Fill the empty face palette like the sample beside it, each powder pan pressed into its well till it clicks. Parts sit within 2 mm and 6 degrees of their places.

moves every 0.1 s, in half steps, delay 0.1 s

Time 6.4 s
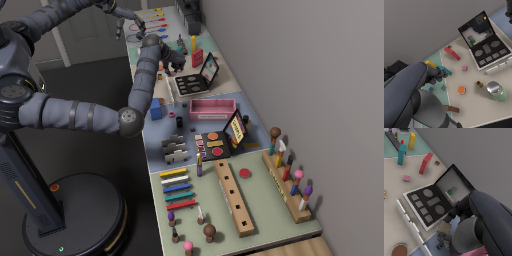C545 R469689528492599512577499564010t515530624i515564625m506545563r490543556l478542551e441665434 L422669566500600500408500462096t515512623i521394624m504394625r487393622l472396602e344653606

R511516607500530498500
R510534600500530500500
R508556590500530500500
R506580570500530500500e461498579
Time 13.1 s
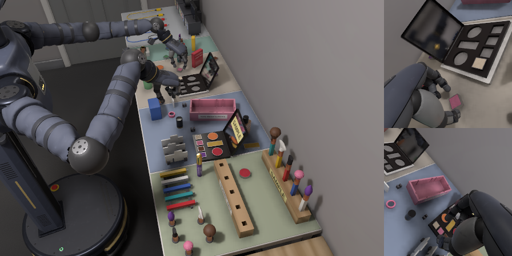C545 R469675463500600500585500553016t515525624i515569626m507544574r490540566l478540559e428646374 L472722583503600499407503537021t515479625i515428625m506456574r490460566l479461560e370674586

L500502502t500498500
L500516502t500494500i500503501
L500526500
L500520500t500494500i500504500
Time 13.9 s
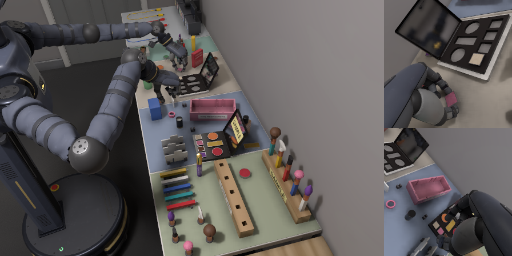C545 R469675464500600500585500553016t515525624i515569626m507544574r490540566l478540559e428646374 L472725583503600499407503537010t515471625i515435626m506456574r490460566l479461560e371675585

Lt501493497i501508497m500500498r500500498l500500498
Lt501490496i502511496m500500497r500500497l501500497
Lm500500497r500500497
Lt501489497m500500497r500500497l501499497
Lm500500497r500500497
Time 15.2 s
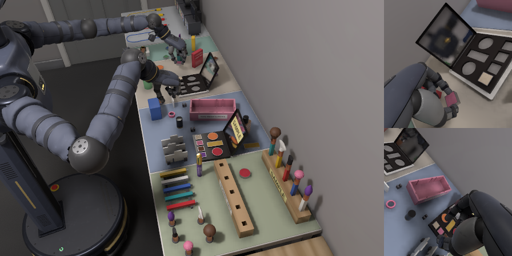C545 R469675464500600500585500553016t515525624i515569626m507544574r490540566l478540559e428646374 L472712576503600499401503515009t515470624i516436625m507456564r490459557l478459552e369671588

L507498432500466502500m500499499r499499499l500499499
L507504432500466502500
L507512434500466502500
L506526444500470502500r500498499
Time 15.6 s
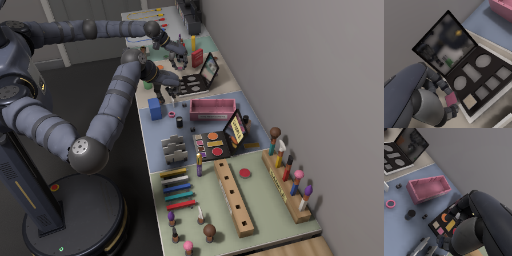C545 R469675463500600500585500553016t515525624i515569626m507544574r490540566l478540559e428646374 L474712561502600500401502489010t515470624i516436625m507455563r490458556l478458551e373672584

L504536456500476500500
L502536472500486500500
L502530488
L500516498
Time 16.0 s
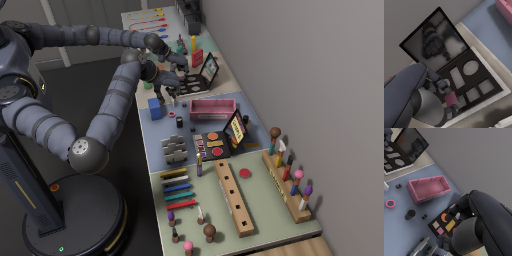C545 R469675463500600500585500553016t515525624i515569626m507544574r490540566l478540559e428646374 L475719553501600500403501475010t515470624i516436625m507455563r490457556l478458551e376675579

hold
L500500500
L500500500
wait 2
L498502500
L498502498502500498500
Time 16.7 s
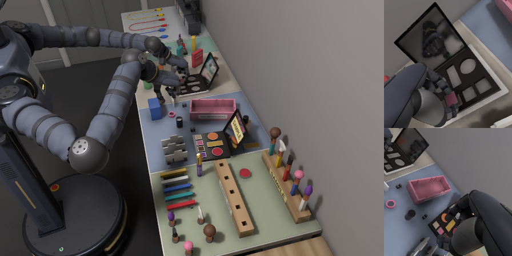C545 R469675463500600500585500553016t515525624i515569626m507544574r490540566l478540559e428646374 L475721553501600500403501475010t515470624i516436625m507455563r490457556l478458551e376676579

L500502500
L500502500500500500500
hold
hold
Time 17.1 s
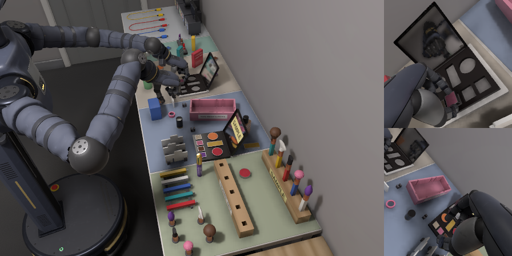C545 R469675463500600500585500553016t515525624i515569626m507544574r490540566l478540559e428646374 L475722553502600501403502475010t515470624i516436625m507455563r490457556l478458551e376677579

hold
Lt501494499i500505499
L500500500t500499500i500501500
Lt500502500i500499500
Lt500503500i500497500
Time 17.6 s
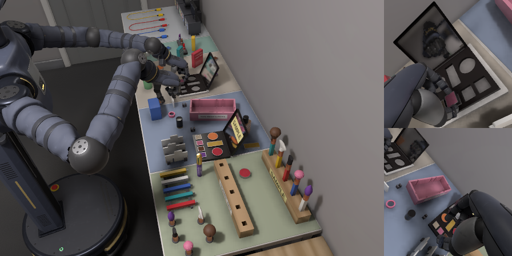C545 R469675463500600500585500553016t515525624i515569626m507544574r490540566l478540559e428646374 L475722553502600501403502475012t515472624i516435626m507455563r490457556l478458551e376677579

hold
hold
Lt500501500i500499500m500501504r500501502l500501501
L500496500t500504500i500496500m500500506r500502506l501502505
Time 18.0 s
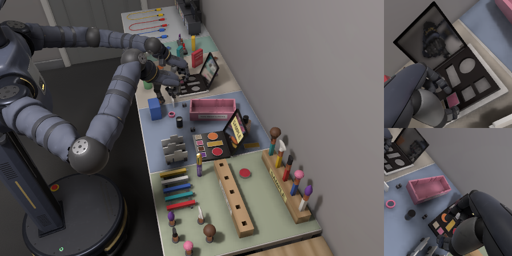C545 R469675463500600500585500553016t515525624i515569626m507544574r490540566l478540559e428646374 L475722553502600501403502475015t515474624i515433625m507455563r490457556l478458551e376677579

L500476500500502500500t500505500i500495500m500500506r500502504l500502504
L502452502500508500500m500500506r500502506l501502506
L503440506500520500500m500501505r500501505
L505440509498530500500r500501505l501500504e497464520
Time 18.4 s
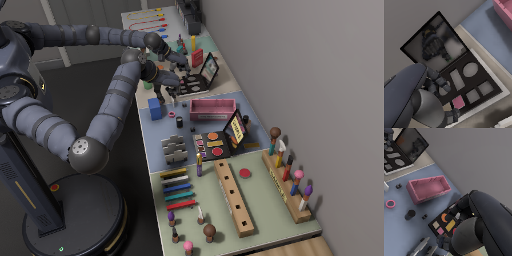C545 R469675463500600500585500553016t515525624i515569626m507544574r490540566l478540559e428646374 L475713553502600501402502482021t515478624i515428625m507456572r490460563l479461557e376673580

L508440513498534498500m500500502r500500502l500500502
L510440518498534498500r500500501
L513442520498534500500
L515446524498534500500
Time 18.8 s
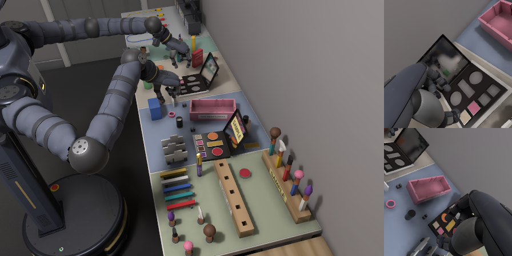C545 R469675463500600500585500553016t515525624i515569626m507544574r490540566l478540559e428646374 L477700557502600499400503508022t515479624i515427625m507456574r490460566l478461559e377666583

L517448525498534500500
L518450527500534500500
L520452529500530498500
L522456531498526498500
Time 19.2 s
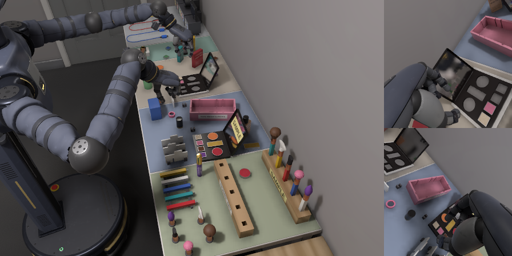C545 R469675463500600500585500553016t515525624i515569626m507544574r490540566l478540559e428646374 L482689563503600497405503532022t515479624i515427625m507456574r490460566l478461559e381659580

L518466529500516500500
L513476520
L507486511
hold
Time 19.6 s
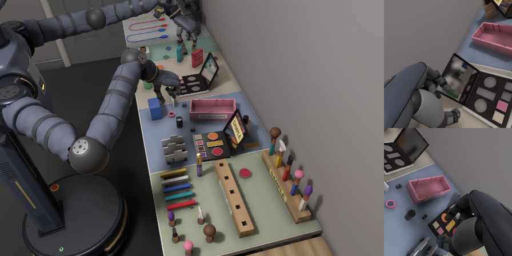C545 R469675463500600500585500553016t515525624i515569626m507544574r490540566l478540559e428646374 L485684567502600497408503539022t515479624i515427625m507456574r490460566l478461559e385654576

hold
hold
hold
L498500502
B500500499
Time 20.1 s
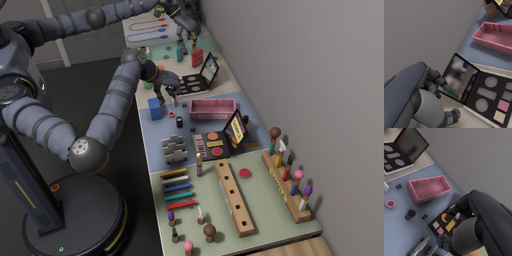C545 R469675463500600500585500553016t515525624i515569626m507544574r490540566l478540559e428646374 L484683567502600497408503539022t515479624i515427625m507456574r490460566l478461559e385653576

R498500498 L498500502 B501500497
R499500494 L496500501 B501500496
R501500494 L495500503500498500500 B501500495
R501500496 L493500507 B501500494
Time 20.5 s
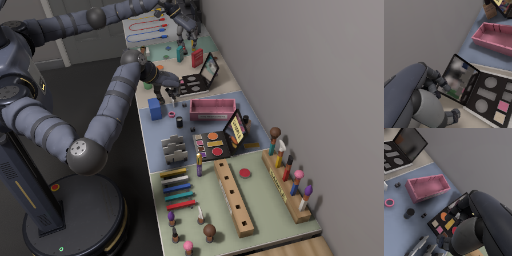C545 R470675461500600500585500552016t515525624i515569626m507544574r490540566l478540559e427646373 L485683566502600497408503539022t515479624i515427625m507456574r490460566l478461559e386654576

R499498496500502500500 L491500509500498500500 B502500493
R499498496 L488500510 B502500492
R501500496 L488500512500498500500 B502500491
R499500496 L486500516500496500500 B502500490
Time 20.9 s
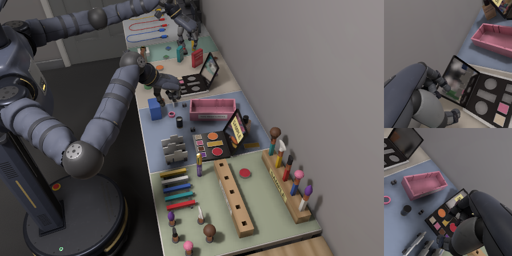C545 R470675458500600500587500550016t515525624i515569626m507544574r490540566l478540559e426646371 L486684565502600497408503540022t515479624i515427625m507456574r490460566l478461559e387655577

R499500496 L481498518500496500500 B502500490
R499500496500502500500 L481500520500496500500 B503500489
R499500496 L481500522500496500500 B503500488
R501500496 L481500524500496500500 B503500486
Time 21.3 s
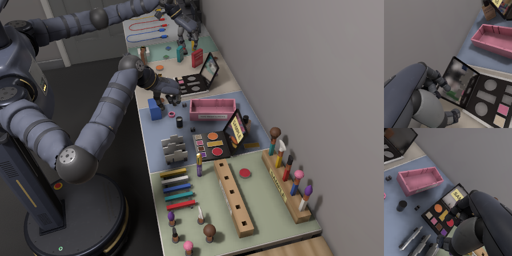C545 R470675452500600500589500546016t515525624i515569626m507544574r490540566l478540559e422646366 L486683565503600497408503540022t515479624i515427625m507456574r490460566l478461559e388656581

R501500494 L477500523500496500500 B503500486
L474500527500494500500 B504500485
R498500498 L474500531500494500500e472500530 B504500484
R498500498500502500500 L474500531498494500500 B504500483
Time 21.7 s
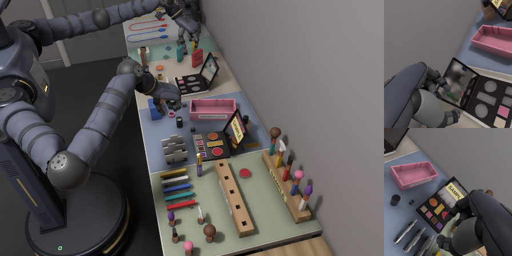C545 R471675445500600500591500542016t515525624i515569626m507544574r490540566l478540559e418646362 L487684564503600497409503540022t515479624i515427625m507456574r490460566l478461559e389658585

R499500496 L471500532498494500500 B504500483
L469500534500494502500 B504500482
R498500498 L467498536500494502500 B505500481
R499500496 L467500536500494500500 B505500480
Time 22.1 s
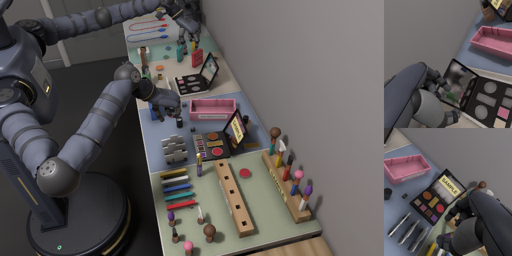C545 R471675437500600500593500536016t515525624i515569626m507544574r490540566l478540559e413646357 L487683563502600497409503541022t515479624i515427625m507456574r490460566l478461559e390659588

L466500538500492500500 B505500480
R498498498 L464500539500492500500 B505500480
R498498498500502500500 L462500543500492500500 B505500479
L464500543500492500500 B505500478
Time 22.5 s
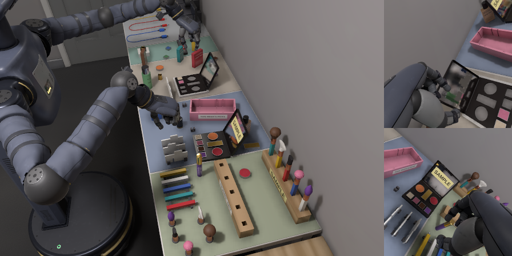C545 R471675429500600500595500531016t515525624i515569626m507544574r490540566l478540559e409646353 L488684562503600497409504541022t515479624i515427625m507456574r490460566l478461559e391660591

R499500496 L464498543500492500500 B505500478
L462500543500492502500 B505500477
L459500545500492502500 B505500477
R498500498 L459500547500490500500 B506500476
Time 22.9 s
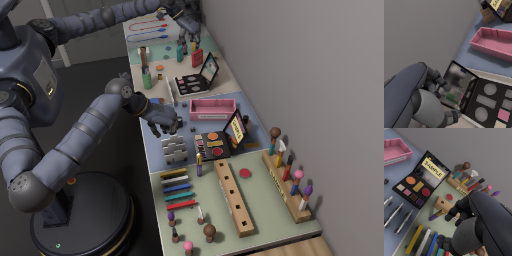C545 R469675419500600500597500523016t515525624i515569626m507544574r490540566l478540559e403646348 L488683562502600497409504542022t515479624i515427625m507456574r490460566l478461559e393661594

L459500549500490500500e447492535 B506500476
R500500498 L459500549500490500500 B506500476
L457500548500490500500 B506500476
L455500550500492502500 B506500475
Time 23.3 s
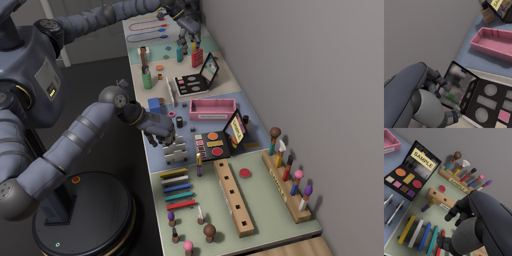C545 R467675408500600500599500515016t515525624i515569626m507544574r490540566l478540559e394647342 L488684561503600497409504541022t515479624i515427625m507456574r490460566l478461559e394659599

L457498550500492502500 B506500475
L457500550500490500500 B506500475
L456500552500490500500 B506500475
L456500552500490500500 B506500475
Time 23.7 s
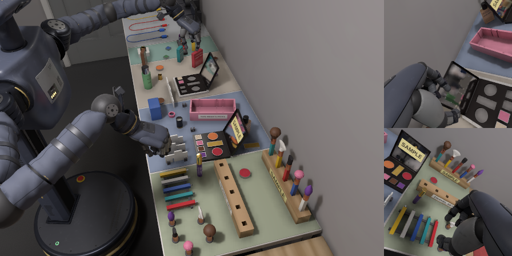C545 R465675398500600500600500508016t515525624i515569626m507544574r490540566l478540559e387647338 L488684561503600497409504542022t515479624i515427625m507456574r490460566l478461559e394657601

L456498552500490500500 B506500475
L454500552500490500500 B506500475
L454500552500490502500 B506500475
L457500550500490502500 B506500476
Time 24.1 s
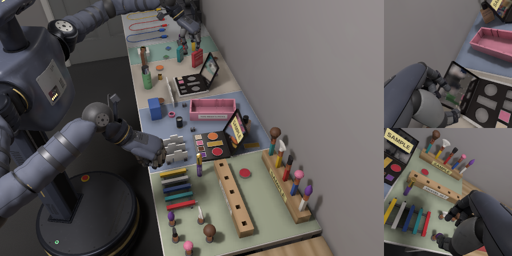C545 R461675388500600500600500500016t515525624i515569626m507544574r490540566l478540559e379647335 L488684562502600497409503542022t515479624i515427625m507456574r490460566l478461559e393652602

L457500550500490500500 B505500476
L457500550500490500500 B505500476
R498498500 L457498550500492500500 B506500476
L457500550500492500500 B506500476
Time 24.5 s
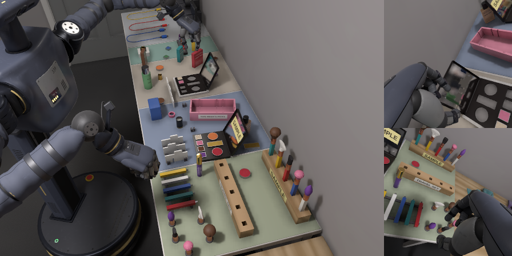C545 R457675379500600500600500493016t515525624i515569626m507544574r490540566l478540559e371647332 L488683562503600497409504542022t515479624i515427625m507456574r490460566l478461559e392644602

L459500549500490500500 B506500476
L459500549500490502500 B506500477
R500500502 L457500548500490502500 B505500478
R502500502 L459500549500492500500 B505500478
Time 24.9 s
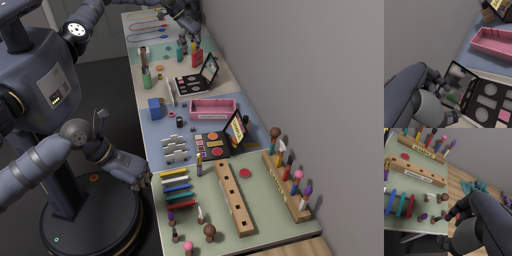C545 R454675372500600500599500486016t515525624i515569626m507544574r490540566l478540559e365647330 L489683562502600497409503542022t515479624i515427625m507456574r490460566l478461559e391637601

R502500502 L459500547500492500500 B505500478
L461500545500492500500 B505500479
R502500500 L463500545500492500500 B505500480
R502500502 L463498545500490500500 B505500480
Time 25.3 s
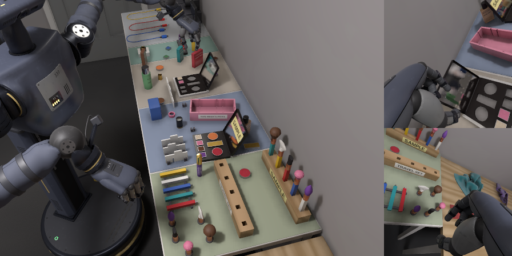C545 R449675364500600500598500479016t515525624i515569626m507544574r490540566l478540559e357647328 L488684563503600497409504542022t515479624i515427625m507456574r490460566l478461559e389629597

L464500543500492500500 B505500480
R502500502 L466500540500492500500 B504500481
R502500502 L466500540500492500500 B504500483
R502500502500498500500 L466500540500492502500 B504500484
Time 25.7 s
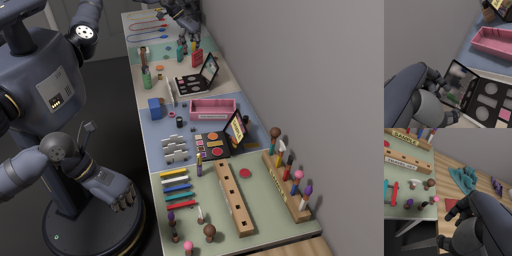C545 R445675358500600500597500474016t515525624i515569626m507544574r490540566l478540559e353647328 L488683563503600497409504541022t515479624i515427625m507456574r490460566l478461559e389627594

R504500503 L468500538500492502500 B504500484
R504500503 L471500534500494500500 B504500484
R502500502 L471500532502494500500 B504500485
R502500502 L474500531500494500500 B503500486
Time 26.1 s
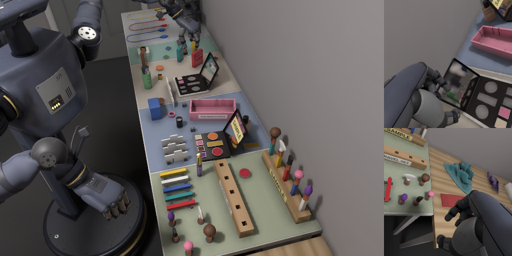C545 R442675354500600500595500470016t515525624i515569626m507544574r490540566l478540559e348647327 L487684564503600497409504541022t515479624i515427625m507456574r490460566l478461559e388625591

R504498503 L474498529500494500500 B503500487
R504498503500498500500 L474498531500494500500 B503500488
R504500503 L478500527500496500500 B503500489
R504502503 L480500526500496500500 B502500490
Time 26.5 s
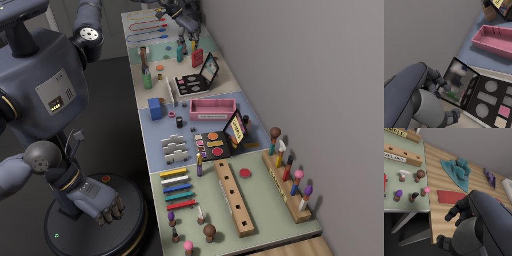C545 R439675350500600500594500467016t515525624i515569626m507544574r490540566l478540559e344647327 L487683565503600497409504540022t515479624i515427625m507456574r490460566l478461559e386625588

R502500502 L481500524500496500500 B502500491
R502498502 L481500522500496502500 B502500492
R504498503500498500500 L483500518500496502500 B502500493
R504500503 L488500516500496500500 B502500494
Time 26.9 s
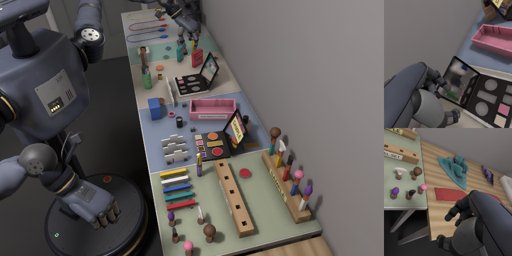C545 R438675348500600500594500465016t515525624i515569626m507544574r490540566l478540559e342647326 L486683565502600497408503540022t515479624i515427625m507456574r490460566l478461559e386625586

R504500503 L488500512 B501500495
R504500503 L488500512500498500500 B501500495
R502500502 L490500511 B501500496
R504500503 L495500509500498500500
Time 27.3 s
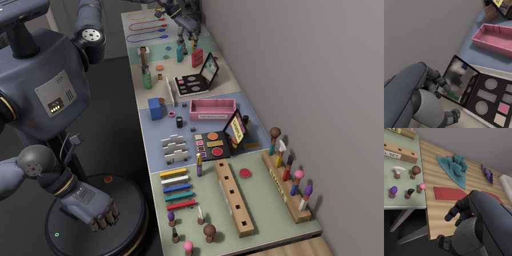C545 R437675347500600500593500464016t515525624i515569626m507544574r490540566l478540559e341647326 L486683566503600497408504539022t515479624i515427625m507456574r490460566l478461559e385626585

R506500503500498500500 L495500507
R505500505 L495500505500498500500
R503500505 L495500505
hold
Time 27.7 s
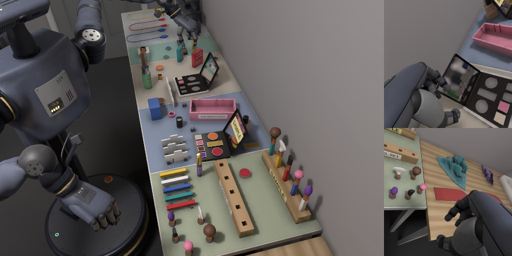C545 R438675347500600500594500465016t515525624i515569626m507544574r490540566l478540559e342647326 L485684567503600497408504538022t515479624i515427625m507456574r490460566l478461559e384626585

hold
hold
L525498506498514500500
L551498511498530502500
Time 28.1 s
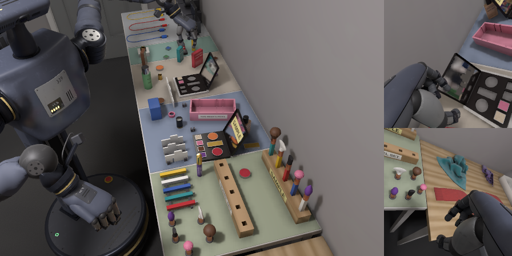C545 R438675347500600500594500465016t515525624i515569626m507544574r490540566l478540559e342647326 L486683568503600496409504542022t515479624i515427625m507456574r490460566l478461559e386628585

L565500513497536504500
L567500515497536504500
L563498513498536502500
L561498513498536502500
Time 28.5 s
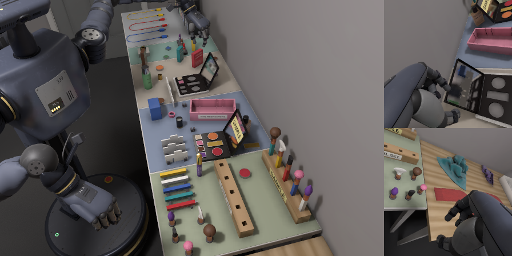C545 R438675348500600500594500465016t515525624i515569626m507544574r490540566l478540559e342647326 L499683571499600494422503562022t515479624i515427625m507456574r490460566l478461559e401634588

L563504513498536502500
L563514513497536504500
L555530510497536504500
L546544506498536502500
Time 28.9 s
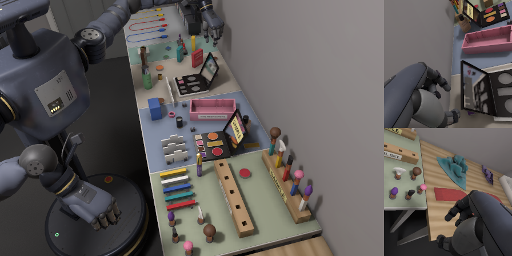C545 R438675348500600500594500465016t515525624i515569626m507544574r490540566l478540559e342647326 L513686573495600492445504584022t515479624i515427625m507456574r490460566l478461559e429642582

L530558504500532502500
L514572500502526502500
L503586496502516502500
L495594495
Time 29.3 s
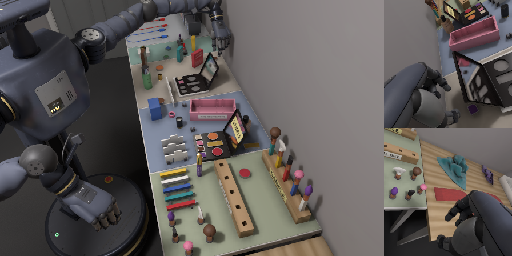C545 R438675347500600500594500465016t515525624i515569626m507544574r490540566l478540559e342647326 L518702573491599493463503593022t515479624i515427625m507456574r490460566l478461559e443647575

L492590497
L492576497
L495556495
L496538497
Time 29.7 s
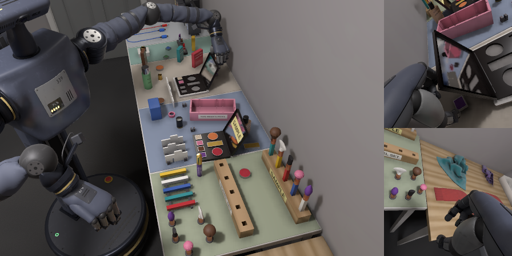C545 R438675348500600500594500465016t515525624i515569626m507544574r490540566l478540559e342647326 L516718572491599493463503593022t515479624i515427625m507456574r490460566l478461559e444649574

L498520500
hold
hold
hold
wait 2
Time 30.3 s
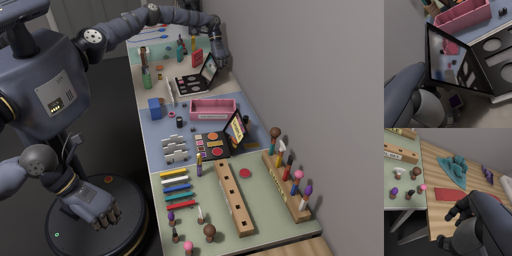C545 R438675348500600500594500465016t515525624i515569626m507544574r490540566l478540559e342647326 L516722572491599493463503593022t515479624i515427625m507456574r490460566l478461559e445650574

L500498498
hold
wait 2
L500516500t500495500i499505500
L498530500498500498500
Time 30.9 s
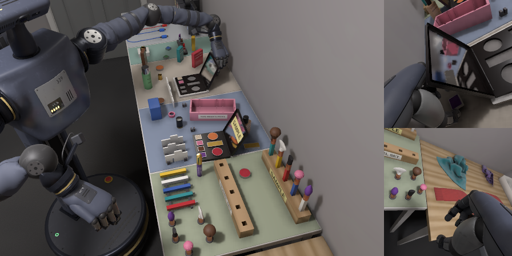C545 R438675348500600500594500465016t515525624i515569626m507544574r490540566l478540559e342647326 L516722572491599493463503593022t515479624i515428625m507456574r490460566l478461559e446651573

L498524498i500505500
Lt500496500i500506500
Li500506500
Lt500496500i500506500
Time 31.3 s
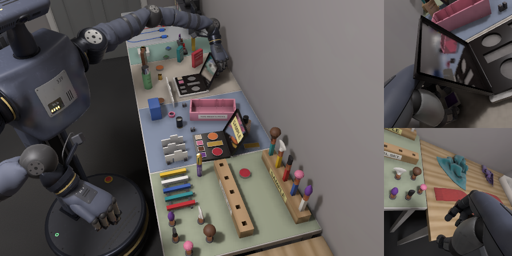C545 R438675348500600500594500465016t515525624i515569626m507544574r490540566l478540559e342647326 L516726572492599492463504593014t515474624i515433626m507456574r490460566l478461559e446652573

Lt500501500i500502499
Lt500495499i501506498m500500499r500500499
Lt501491498i502509497m500500497r500500497l501499497
Lt501489497i501509497
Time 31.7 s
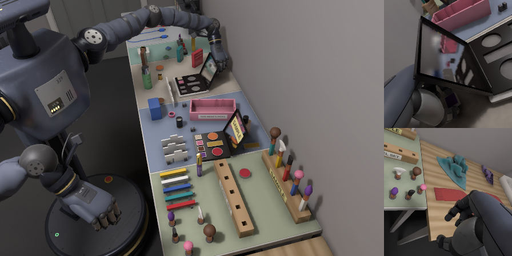C545 R438675348500600500594500465016t515525624i515569626m507544574r490540566l478540559e342647326 L516726572492599492463504593011t515473624i515437625m507456574r490460565l478461559e446652573

Lt501489497m500500497r500500497
Li501509498m500500497r500500497l501500498
L500494502m500500497l500500498
L502470502t501491498m500500497r500500497l500500498
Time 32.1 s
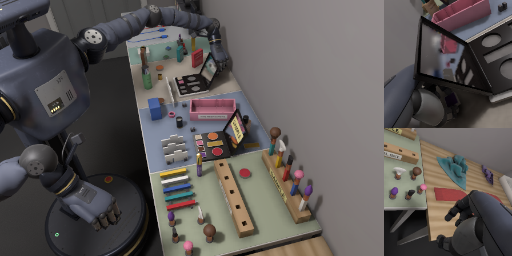C545 R438675348500600500594500465016t515525624i515569626m507544574r490540566l478540559e342647326 L516726572492599492463504593010t515471624i515437625m507456570r490460562l479460556e446651573

L504442503
L504416503500504502500i502510497m500500497r500499497l500499498
L505402505500506502500
L502398502502506500500m500500497r500499498l500499498
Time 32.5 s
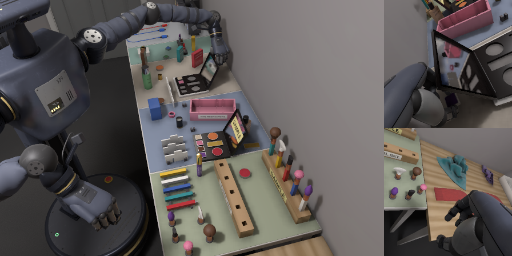C545 R438675348500600500594500465016t515525624i515569626m507544574r490540566l478540559e342647326 L517711572492599493464504593010t515472624i516437625m507456566r490459558l479460553e444648575

L495400493
L473412476500504500500i501509497m500499498r499499499l500499498
L452428457500506502500
L436452441500506502500e428484536
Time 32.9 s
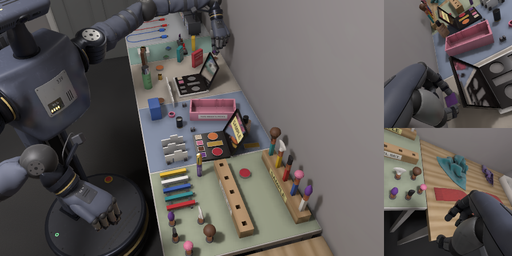C545 R438675348500600500594500465016t515525624i515569626m507544574r490540566l478540559e342647326 L515693570492599494467503594010t515472624i516438625m507456564r490459557l478459552e439645578

L429474431500506500500r500499499e425486532
L425492429500506500500e426482526
L423502429500506502500e428486520
L425514427
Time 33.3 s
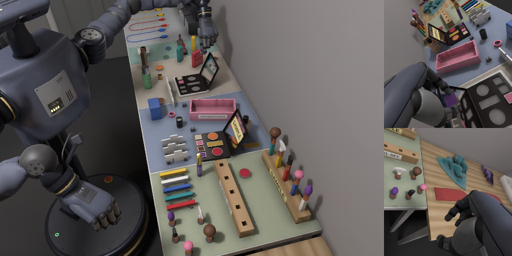C545 R438675348500600500594500465016t515525624i515569626m507544574r490540566l478540559e342647326 L497686555491600496472501596011t515472624i516437625m507455563r490457556l478458551e419640586

L427530431498504502500
L436552441500506502500
L450572451500506502500
L466588467498506500500
